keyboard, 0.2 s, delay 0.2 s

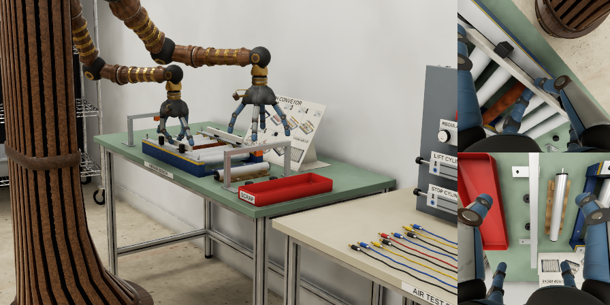R 116 562 2578, 0 100 0, 19 0 98, 195, tips 0 -110 179, 111 0 178, 0 108 179, -111 0 178. L -230 664 2865, 0 100 0, -83 0 -56, 8, tips 0 15 179, 142 0 161, 0 -12 179, -142 0 161. Base. Camera 1568, 0 24 97, 100 0 0

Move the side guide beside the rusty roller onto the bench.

R> x8 thumb 0 10 0 index -8 0 0 middle 0 -7 0 ring 8 0 0 L> r3 x8 thumb 0 -21 -15 index -2 0 2 middle 0 31 -24 ring 2 0 1
